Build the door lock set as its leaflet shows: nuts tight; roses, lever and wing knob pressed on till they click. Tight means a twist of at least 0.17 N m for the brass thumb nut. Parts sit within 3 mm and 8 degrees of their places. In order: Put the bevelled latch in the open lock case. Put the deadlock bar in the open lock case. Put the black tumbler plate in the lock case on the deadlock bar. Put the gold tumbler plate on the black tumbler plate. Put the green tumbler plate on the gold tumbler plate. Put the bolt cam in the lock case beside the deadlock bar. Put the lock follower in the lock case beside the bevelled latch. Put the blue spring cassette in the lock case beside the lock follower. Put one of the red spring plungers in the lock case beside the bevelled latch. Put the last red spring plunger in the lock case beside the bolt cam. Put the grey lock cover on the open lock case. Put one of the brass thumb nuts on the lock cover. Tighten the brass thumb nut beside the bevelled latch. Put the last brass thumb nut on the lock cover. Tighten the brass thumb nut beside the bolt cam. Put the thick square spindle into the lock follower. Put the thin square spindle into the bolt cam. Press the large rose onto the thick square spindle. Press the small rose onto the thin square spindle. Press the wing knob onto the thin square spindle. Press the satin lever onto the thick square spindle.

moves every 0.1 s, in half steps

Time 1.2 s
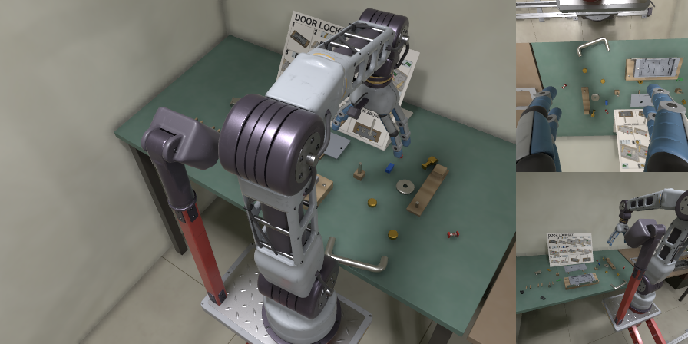C550 R538696438500600500421500561126t518426647i518574647m482574647r482426647e489614359

hold
B500500503
B500501511
B500503523
B500505535
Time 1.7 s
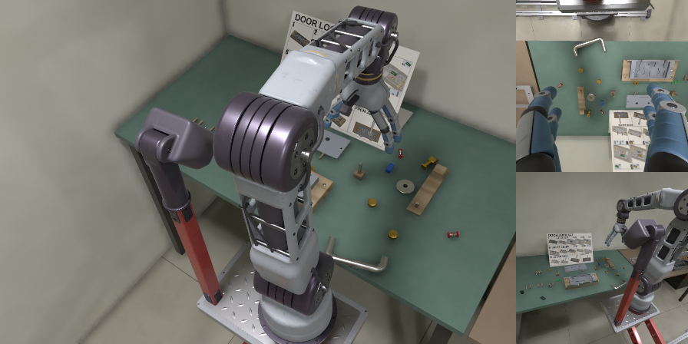C550 R531696442500600501418500557126t518426647i518574647m482574647r482426647e487614360

B500506546
B500507555
B501508563
B502509571
B502510577
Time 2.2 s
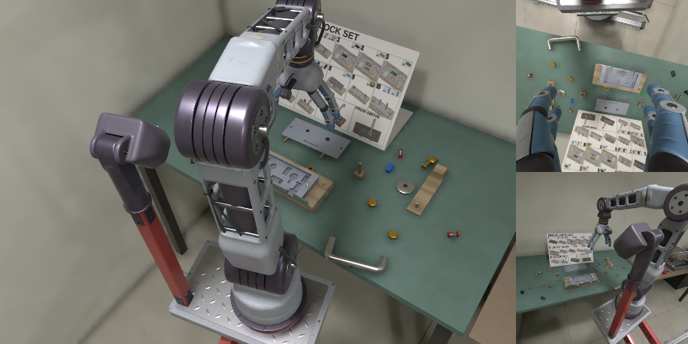C550 R502696458500600500409500541126t518426647i518574647m482574647r482426647e473614369

B502511581
B503511582
B504511583
B505510582
B505509579
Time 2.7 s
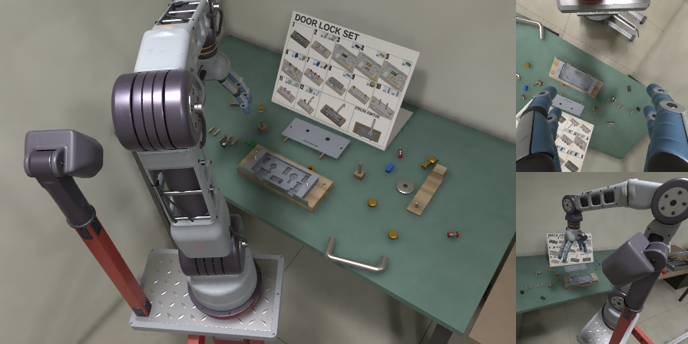C550 R447696472500600500400500510126t518426647i518574647m482574647r482426647e450614378

B505509573
B505508567
B505506560
B504505551
B503504541
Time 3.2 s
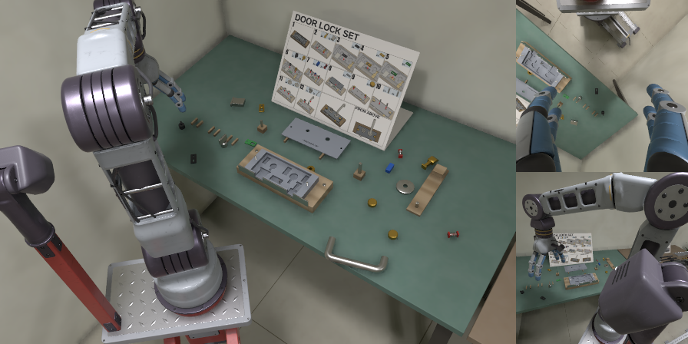C550 R410696472500600500401500488126t518426647i518574647m482574647r482426647e432614381

B502503529
B502501518
hold
hold
hold
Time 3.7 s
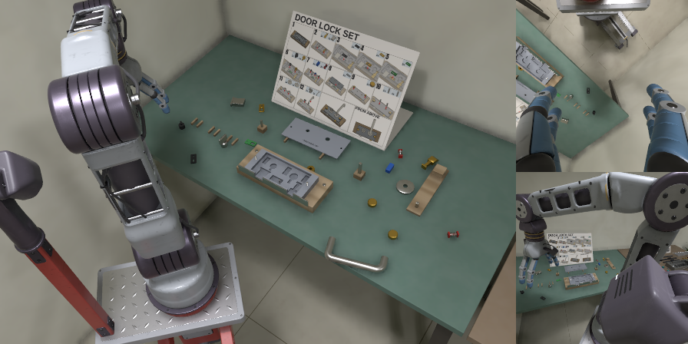C550 R402696471500600501401500483126t518426647i518574647m482574647r482426647e428614381

hold
hold
R500502500
R499508502e499508502
R499518502e499518502
R499530502e501532503
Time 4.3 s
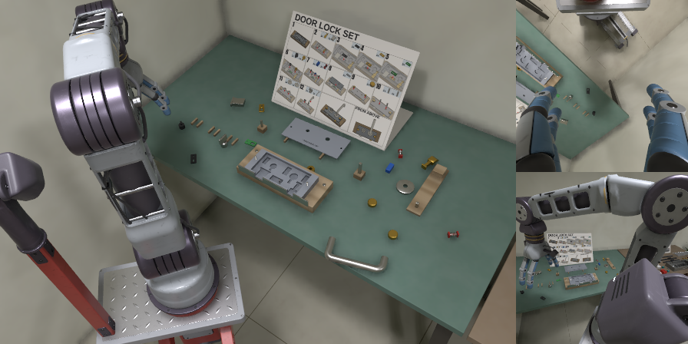C550 R402699471500600500401500484126t518426647i518574647m482574647r482426647e428616381

R500540500e502540501
R500550500e501544503
R500552500e501544503
R500550500e501544503
R500546500e502544501
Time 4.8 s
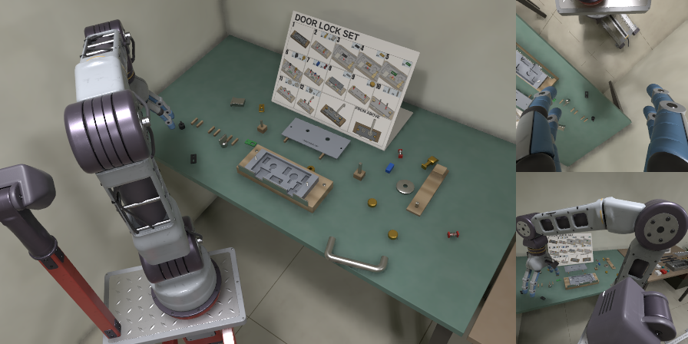C550 R402710471500600500401500483126t518426647i518574647m482574647r482426647e428627382

R500540500e501544498
R500540500e501544498
R500542500e500544500
R500542500e500544500
R500542500e501544498
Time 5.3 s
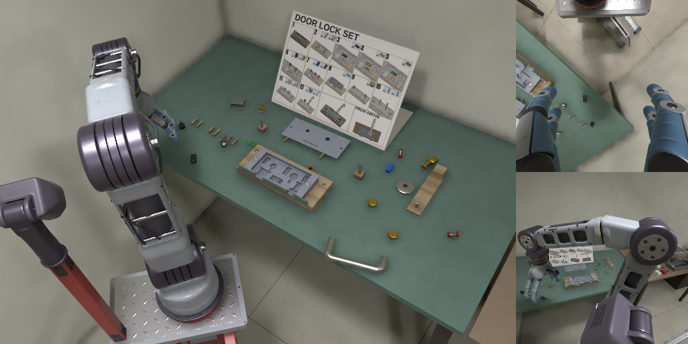C550 R402722471500600501401500483126t518426647i518574647m482574647r482426647e428638382

R501544498e501544498
R501546498e500544500
R501544498e500544500
R500540500e501544498
R500540500e501544498
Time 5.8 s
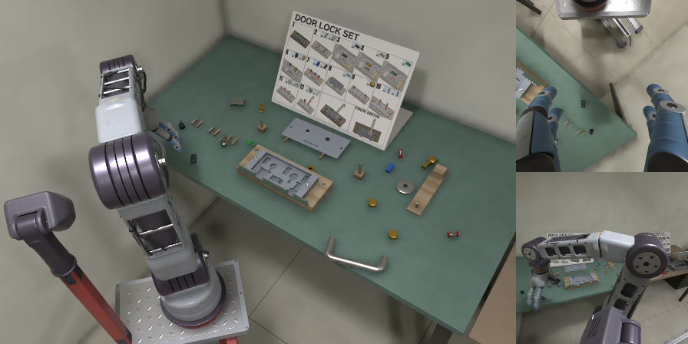C550 R402733471500600501401500483126t518426647i518574647m482574647r482426647e428649382

R500544500e500544500
R501546498e500544500
R501542498e501544498
R500534500e501544498
R500524500e501538498
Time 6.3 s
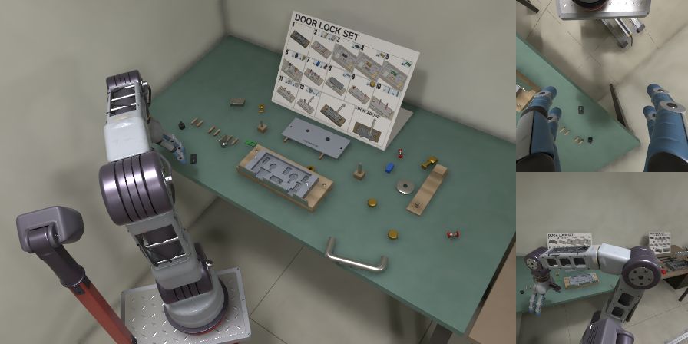C550 R402743471500600501401500483126t518426647i518574647m482574647r482426647e428661381

R500512500e501522498
hold
hold
hold
hold
R500502500
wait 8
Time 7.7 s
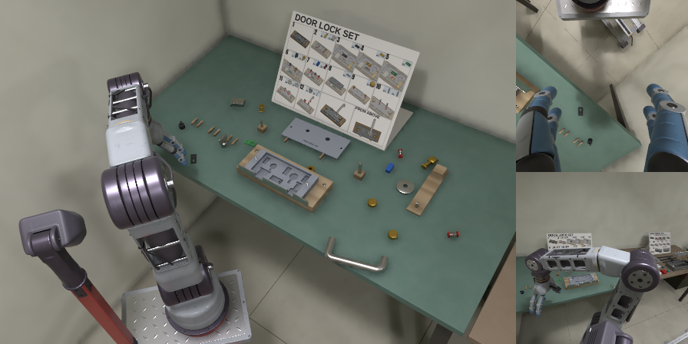C550 R402745471500600500401500483126t518426647i518574647m482574647r482426647e428664381

R528504501500504500500t500501500
R560508502501508498500t500504500i500496500m500496500r500504500
R595512503501512498500t500507500i500493500m500493500r500507500
R616516501503516499500t500509500i500490500m500490500r500510500
R631518501503518499500t500510500i500490500m500490500r500510500
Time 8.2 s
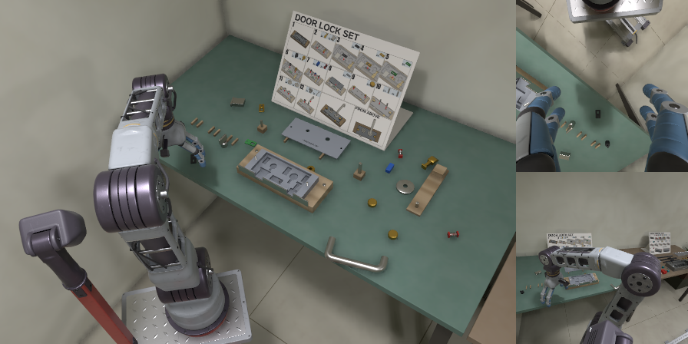C550 R420747471500600501400500492117t518433647i518566647m482566647r482434647e425664378

R633518502502518496500t500509500i500489500m500489500r500511500
R633518502502518496500t500507500i500489500m500489500r500511500
R632516503502518496500t500505500i500489500m500489500r500511500
R634516504502518496500t500505500i500489500m500489500r500511500
R634518504502518495500t500506499i500489497m500489497r500511497
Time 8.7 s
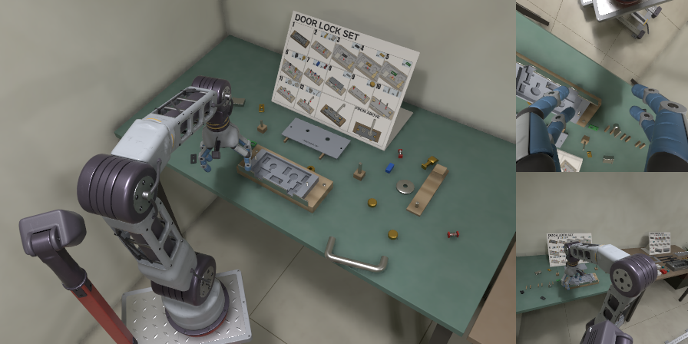C550 R454751472501600503400501508089t518445647i518550647m482550647r482450647e419663385

R634518502502518495500t500507500i500489493m500489493r500511493
R634518504502518496500t500508500i500489489m500489489r500511489
R634518504502518496500t500509497i500490487m500490487r500510487
R635518505503518497500t500509493i500490490m500490490r500510490
R634516504503518497500t500509490i500490495m500490495r500510495
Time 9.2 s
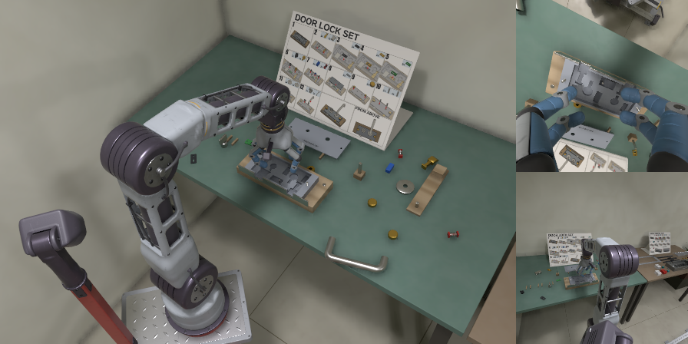C550 R489755472503600505403502523057t518459644i518531633m482531633r482469633e428662401

R635518505502518496500t500509488i500495498m500495498r500505498
R635518505502518496500t500510490i500497499m500497499r500503499
R635518505502516496500t500509494i500497499m500497499r500503499
R634516504503516497500t500507498i500497500m500497500r500503500
R635516507503518497500t500506500
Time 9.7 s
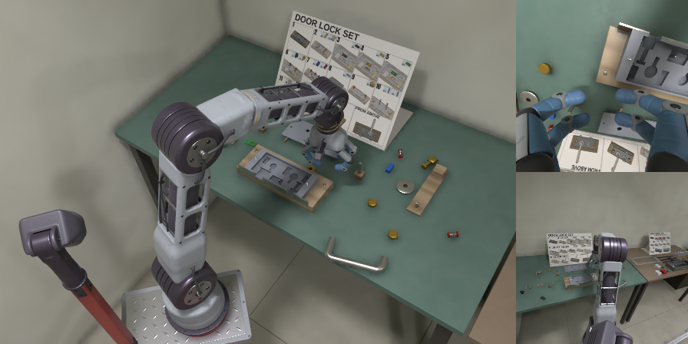C550 R523760473505600506407502538036t518473631i518525630m482525630r482475630e448667415

R635516511503518497500t500499501i500492497m500492497r500508497
R633512519502518496500t500502500i500499500m500499500r500501500
R633508530503520497500i500501501m500501501r500499501
R630506538503520497500
R630504542503518497500
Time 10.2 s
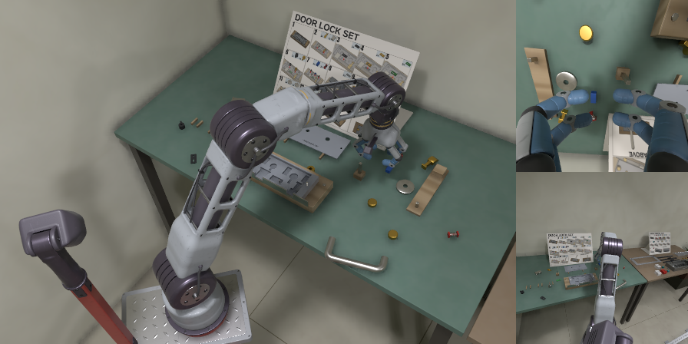C550 R558762478507599508415502553030t518476631i518523631m482523631r482477631e474679426

R627500543503518497500i500501500m500501500r500499500
R620500540503518499500
R612500538503516499500
R595506533503512497500
R570512524503510497500
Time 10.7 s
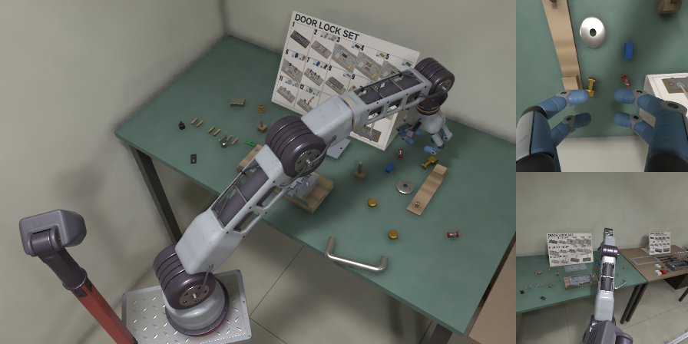C550 R587763487508599509424501565031t518476631i518523631m482523631r482477631e498704437

R553516519503508499500
R547518518503506499500
R539526515503506499500
R525540509
R514546504500502500500
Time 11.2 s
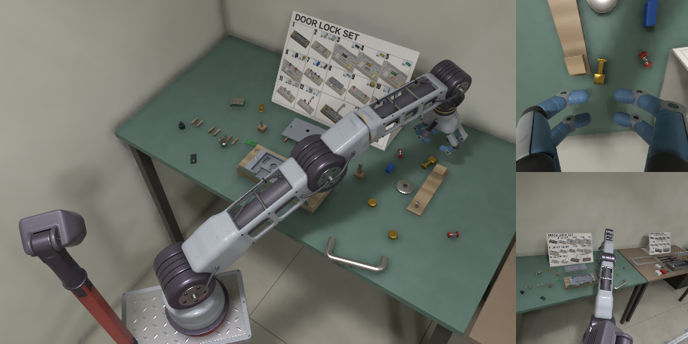C550 R598769491509599510427500569031t518476631i518523631m482523631r482477631e510725442

R504528502
hold
hold
hold
R504520500
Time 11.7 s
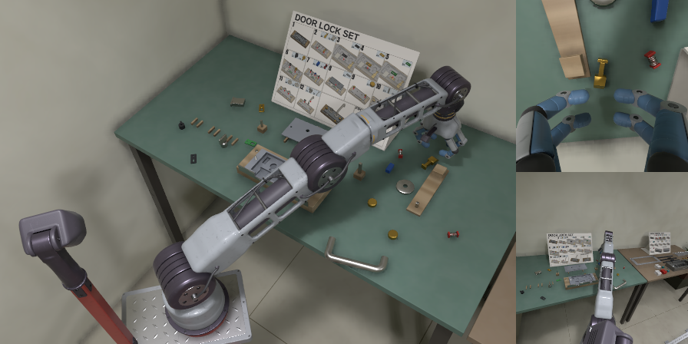C550 R599773491510599510428500569031t518476631i518523631m482523631r482477631e509724442

R506538501500498500500
R506548501
R503540499
R501526498
hold
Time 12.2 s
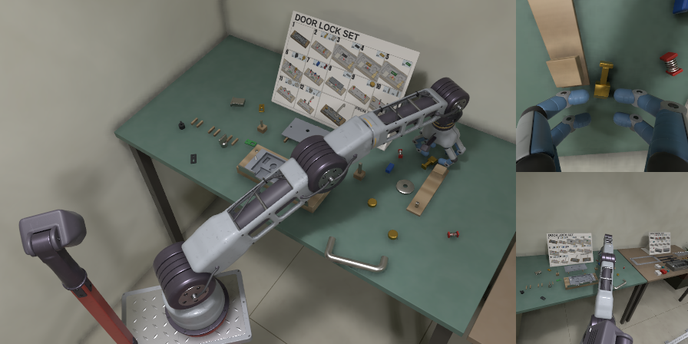C550 R600782491509599510427500568031t518476631i518523631m482523631r482477631e510725441

hold
hold
Rt500504500i500496500m500496500r500504500
Rt500505500i500495500m500495500r500505500
Rt500505500i500495500m500495500r500505500
Rt500503500i500495500m500495500r500505500
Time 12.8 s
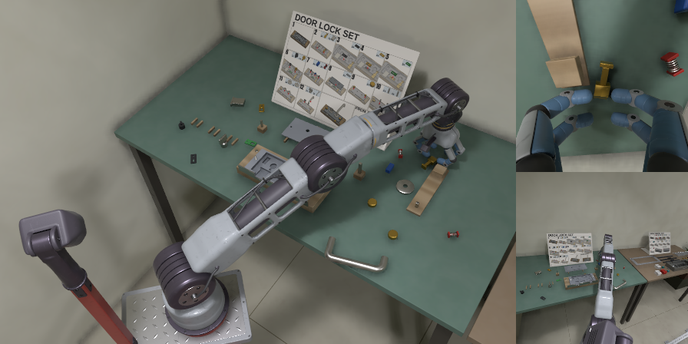C550 R600782491509599510427500568022t518481631i518519631m482519631r482481631e510724441

Rt500502500i500495500m500495500r500505500
Rt500502500i500495500m500495500r500505500
Rt500503500i500495500m500495500r500505500
Rt500504500i500495500m500495500r500505500
Rt500499500i500500499m500495500r500505500
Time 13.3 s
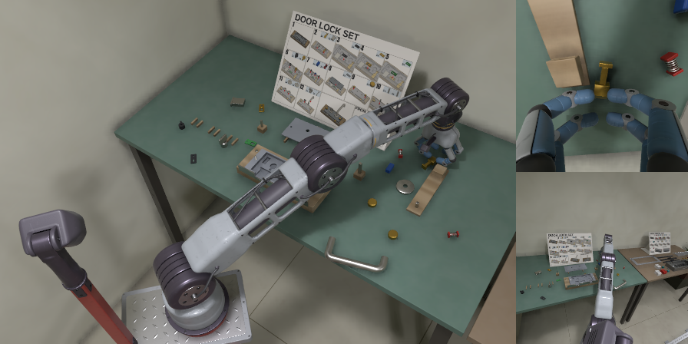C550 R600782491509599510427500569016t518483631i518515632m482512631r482488631e510724441

Rm500495500r500505500
Rm500495500r500505500
Rm500495500r500505500
Rt500504499i500496499m500498498r500502498
Ri500499500m500498499r500502499
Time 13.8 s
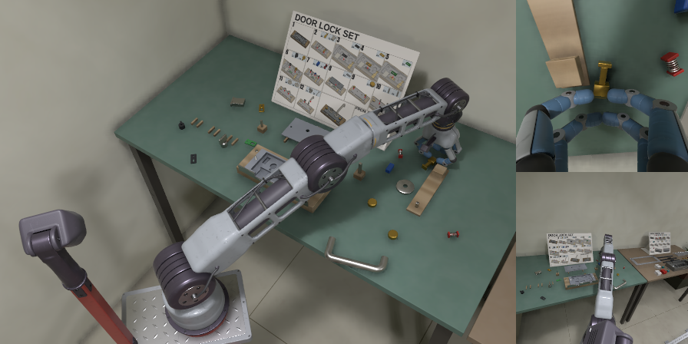C550 R600782491509599510427500568016t518483631i518515630m482507631r482493631e510724441

Ri500499500m500497499r500503499
Ri500497498m500496498r500504498
Rt500504498i500493496m500493496r500507496
hold
Rt500505497i500492496m500493496r500507496
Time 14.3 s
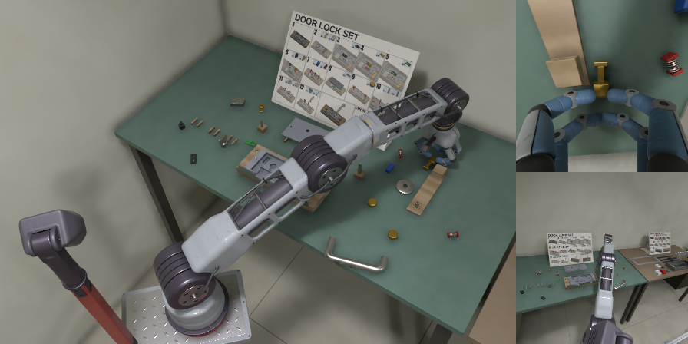C550 R600782491509599510427500568014t518485631i518515631m482506630r482494630e510724441

R500500509t500505498
R503500523
R504502526
hold
R501500503
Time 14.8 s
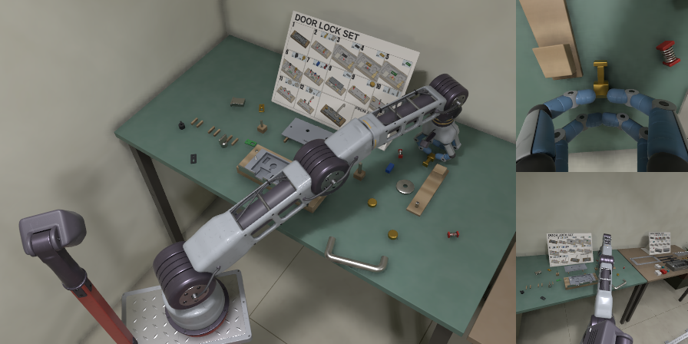C550 R600782495509599510427500568014t518485631i518515631m482506630r482494630e511731444

hold
hold
Rt500503498i500496498m500496498r500504498
Rt500500501i500499500m500499500r500501500
Rt500499500i500501500m500501500r500499500
hold
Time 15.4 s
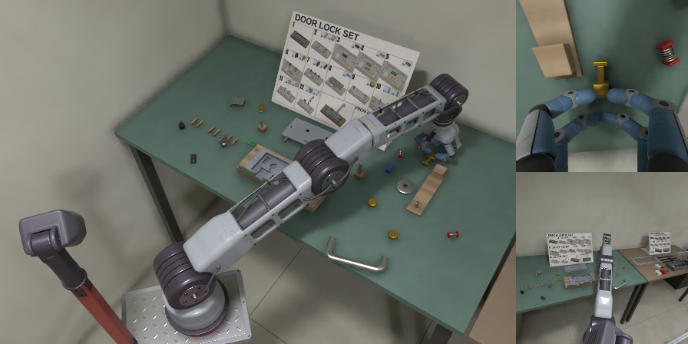C550 R600782495509599510427500568014t518485631i518515631m482506631r482494631e511731444

Rt500498500i500502500m500501500r500499500
Rt500497500i500504500m500506500r500494500
Rt500495499i500507500m500511500r500489500
Rt500492500i500509500m500514500r500486500
Ri500508500m500512500r500488500
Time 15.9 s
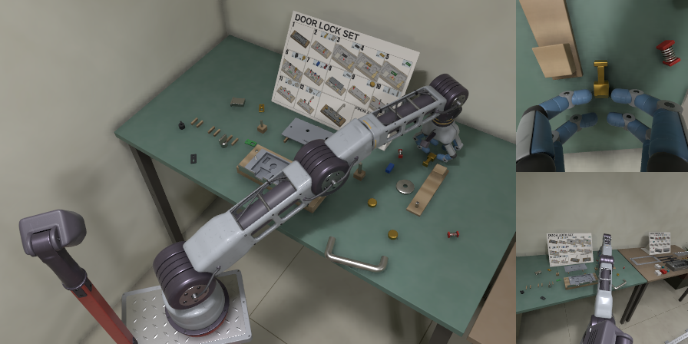C550 R600782495509599510427500568027t518479631i518521631m482516631r482484631e511731444

Rt500497500i500504500m500507500r500493500
Rt500500499i500501500
Rt500501499i500499500
Ri500498500
hold
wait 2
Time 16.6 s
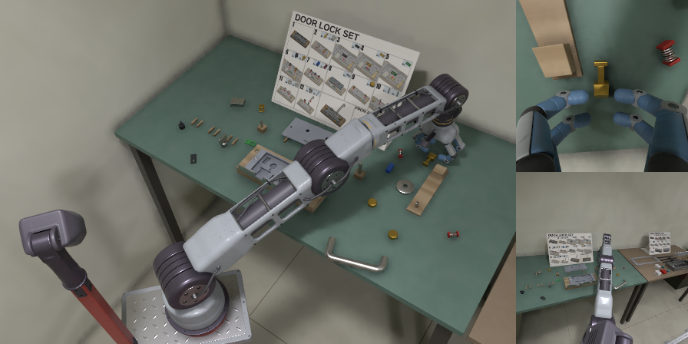C550 R600782495509599510427500568031t518476630i518524631m482523631r482477631e511731444

R499500497503500497500
R493498495505500493500
R492494492508502492500
R492498492507502494500
hold
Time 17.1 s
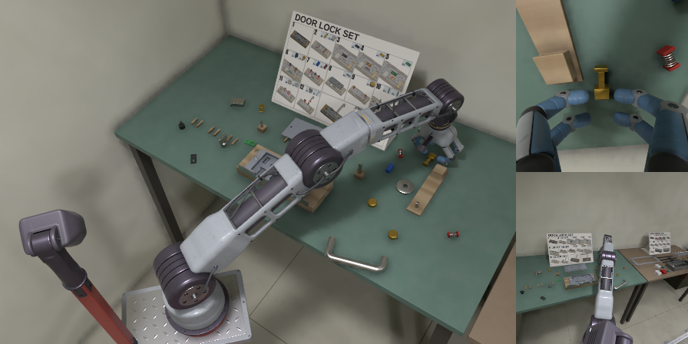C550 R599782493514598514428500569031t518476630i518523631m482523631r482477631e507719441

hold
hold
hold
Rt500502500i500498500m500498500r500502500
Rt500505500i500495500m500495500r500505500
Ri500495500m500495500r500505500
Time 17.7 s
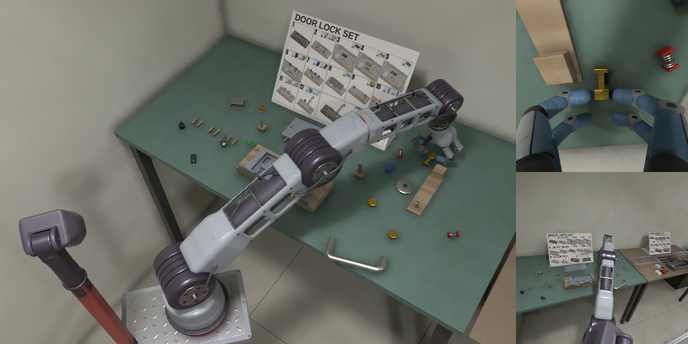C550 R599781493514598515428500569025t518479630i518521631m482521631r482479631e506718440

Rt500504500i500495500m500495500r500505500
Ri500495500m500495500r500505500
Rt500502500i500495500m500495500r500505500
Rt500503500i500495500m500495500r500505500
Rt500504500i500495500m500495500r500505500
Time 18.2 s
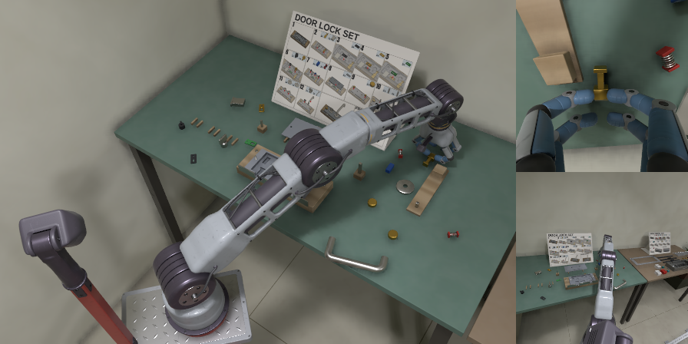C550 R599781493514598515428500569015t518483630i518514631m482514631r482486631e506718440

Rt500504500i500495500m500495500r500505500
Rt500499500i500499500m500495500r500505500
Rm500495500r500505500
Rm500495500r500505500
Rt500503499i500496498m500498499r500502499
Rt500506498i500493497m500496497r500504497
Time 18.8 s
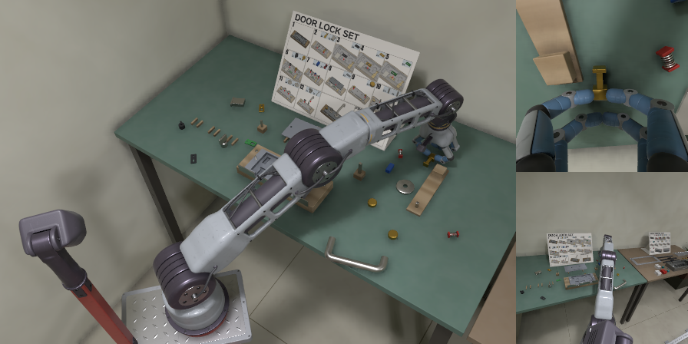C550 R599781493514598515428500569014t518484631i518513632m482506630r482494630e506718440

Rt500508497i500490495m500494495r500507495
Rm500494496r500506496
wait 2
R500472500
R496442500
R485410495502512501500
R465404489502528505500
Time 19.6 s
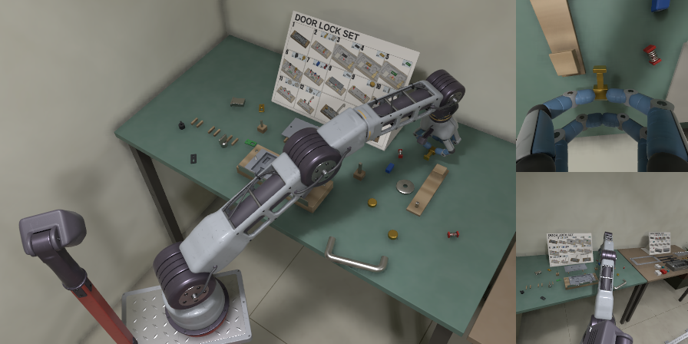C550 R598771493514598515430499571014t518484632i518514632m482506629r482494630e505715440

R437430479501550512500
R414470471500568515500
R397492466499580517500
R386496461499590517500
R378498459497598516500
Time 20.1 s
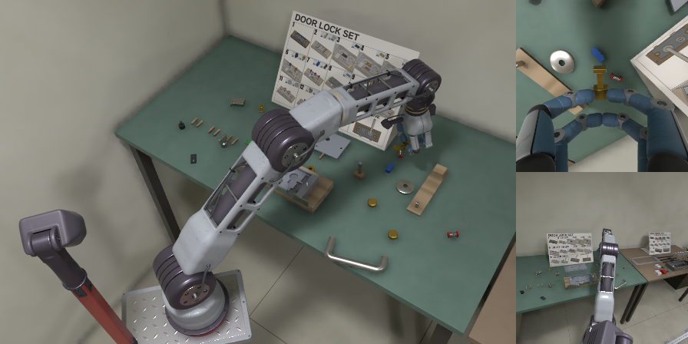C550 R576762486509599509484493598014t518484632i518514632m482506629r482494630e488692434

R374498458495600515500
R374500458494600515500
R376500459494600515500
R376500459491600511500
R376500459490600509500
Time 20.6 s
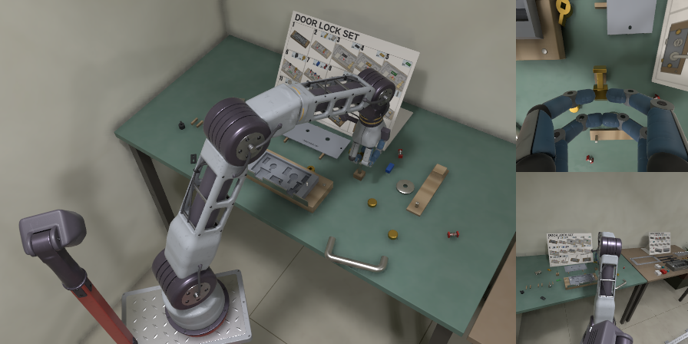C550 R543762475501600500567500574013t518484632i518514632m482506629r482494630e466675425

R375500460488602508500
R378500459487602505500
R378498459483600504500
R376498459482600501500
R378500459482598501500
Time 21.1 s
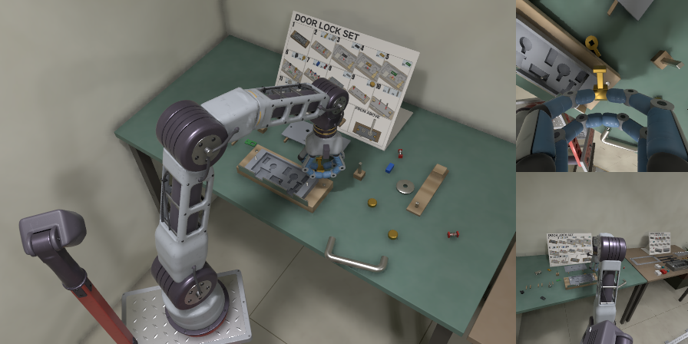C550 R511762464494599490600506494013t518484632i518514632m482506629r482494630e446666415

R384500462481594498500
R406512470484578497500
R439530480489550500500
R471534492496526500500
R490518498497510501500
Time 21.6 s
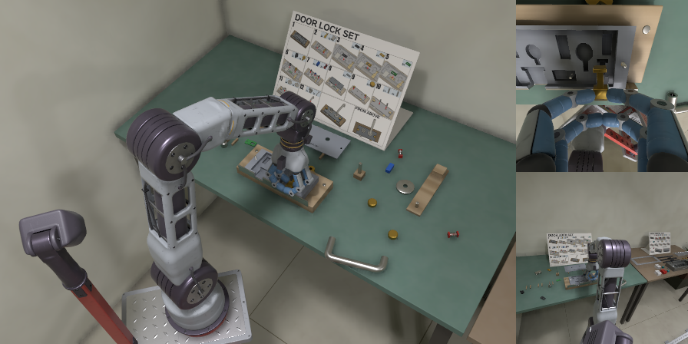C550 R490767457488598484580501440013t518484632i518514632m482506629r482494630e436664408

hold
R500500500
hold
R504502502503500499500
R508506501504500495500
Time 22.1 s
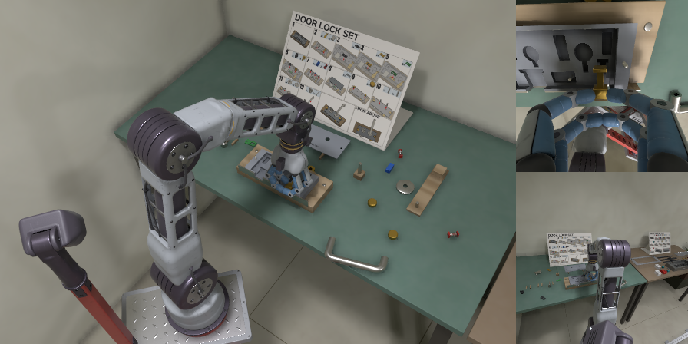C550 R490768458488598485579501439013t518484632i518514632m482506629r482494630e436664409

R509506500504500495500
R504504500503500497500
R502500501
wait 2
R500500500
R500502500
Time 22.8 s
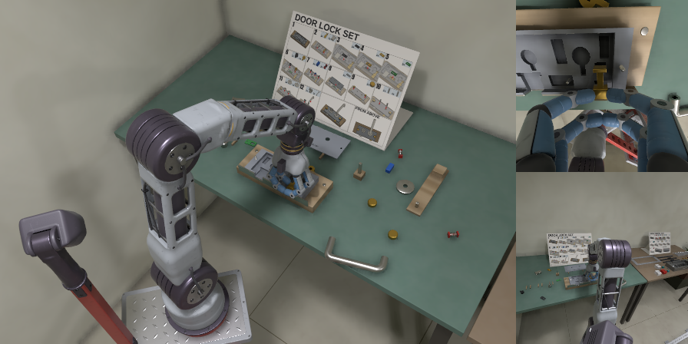C550 R491768458490599487580500439013t518484632i518514632m482506629r482494630e436664408

R500506500
R500510500
R500514500
R500516500
R500512500
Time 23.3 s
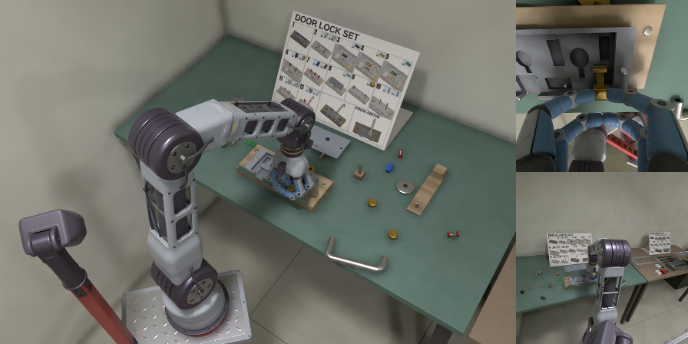C550 R491771458490599487580500439013t518484632i518514632m482506629r482494630e437664409

hold
hold
Rt500504498i500495498m500497499r500503499
Rt500499500i500499500m500499500r500501500
Ri500501500m500501500r500499500
Rt500499500
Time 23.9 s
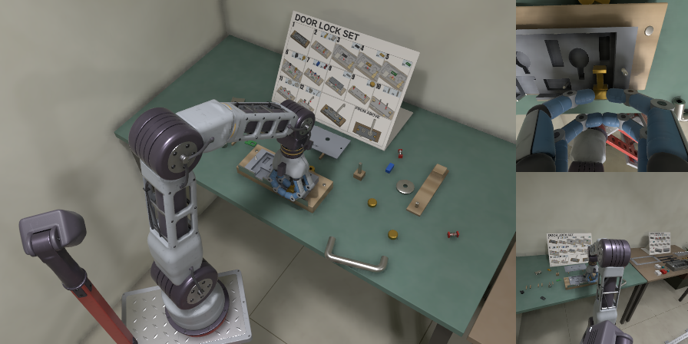C550 R491772458490599487580500439014t518483631i518514632m482507630r482493630e437664409

Rt500498500i500502500m500501499r500499499
Ri500503500m500503500r500497500
Rt500496499i500505499m500509500r500490500
Rt500496499i500505499m500511501r500489501
Rt500498500
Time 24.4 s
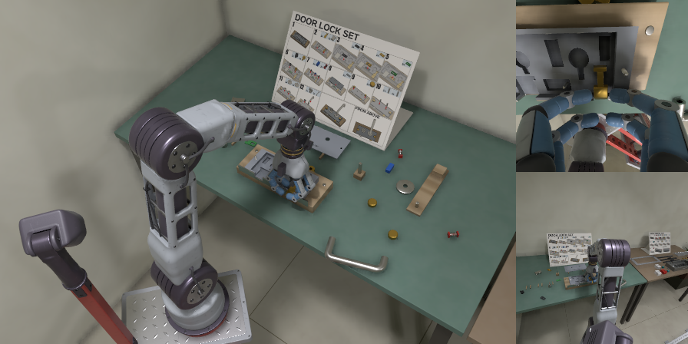C550 R491772458490599487580500439023t518479631i518518631m482514630r482485630e437664409

Rt500501500i500501500
Rr500498500
hold
hold
hold
R498474505502496501500t500497500i500503500m500503500r500497500
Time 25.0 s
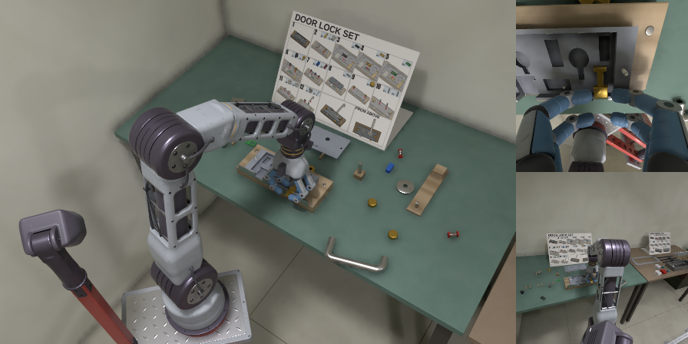C550 R491772458490599487580500439023t518480631i518519631m482519631r482481631e437664409

R495450517504486502500t500494500i500506500m500507500r500493500
R484448552507454505500t500491500i500510500m500510500r500490500
R469468589509420508500t500490501i500511501m500511501r500489501
R461486614513398510500t500491503i500510503m500510503r500490503
R458494621516390509500t500494503
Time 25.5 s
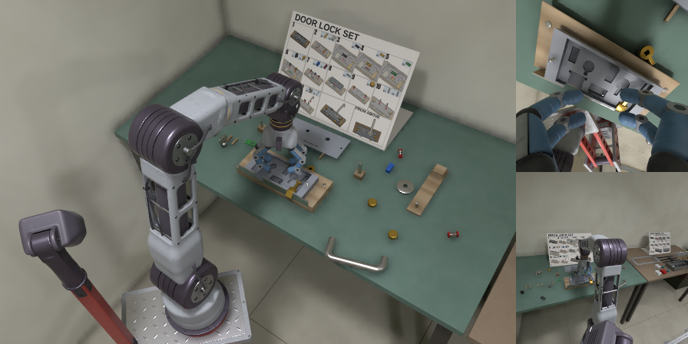C550 R485762477491599489600508495049t518467633i518533633m482533633r482467633e436664413

R456500625516386509500
R455502627514386508500r500499501
R456502625512388507500
R456500625512388507500
R456500625512386507500
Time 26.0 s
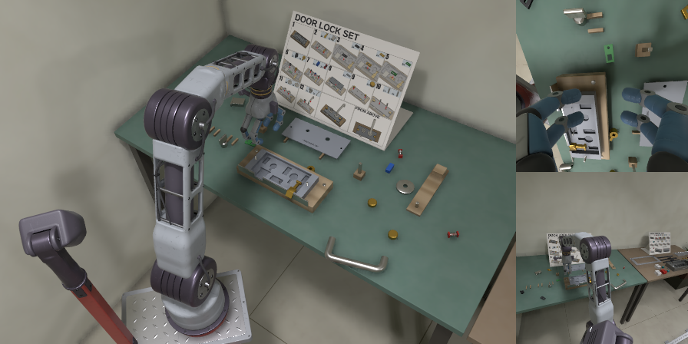C550 R473762509495600492556509582053t518466634i518534634m482535634r482465634e439669430

R458502626513386506500
R456502625511388505500
R456502625509388504500
R456502625510386502500
R458500626510386502500
